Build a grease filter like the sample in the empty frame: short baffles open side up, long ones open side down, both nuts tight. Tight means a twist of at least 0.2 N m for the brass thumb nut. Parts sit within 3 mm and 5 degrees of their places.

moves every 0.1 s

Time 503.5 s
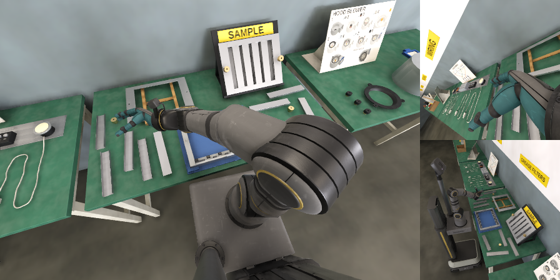C560 R434599319411507455459532586081t513490603i518589604m503590605e527546267

R501500501
R501503501e500503500
R501509501e500510500
R500517501e500518500
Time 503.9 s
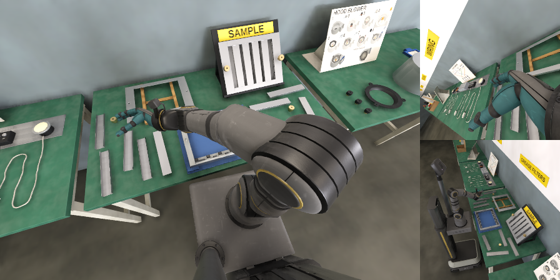C560 R434599319411507455459532586081t513490603i518589604m503590605e527545268

R500522501e500523499
R500521501e500522499
R501513500e500515499
hold
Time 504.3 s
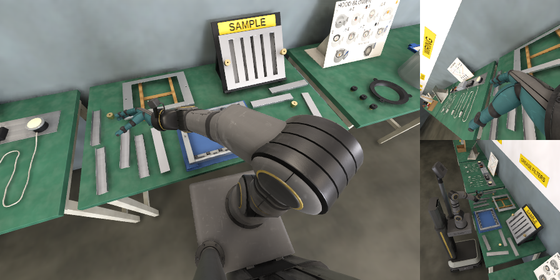C560 R434599319411507455459532586081t513490603i518589604m503590605e527546267

hold
R501500501
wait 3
Ri499500500m500493500
Ri497500500m500474495
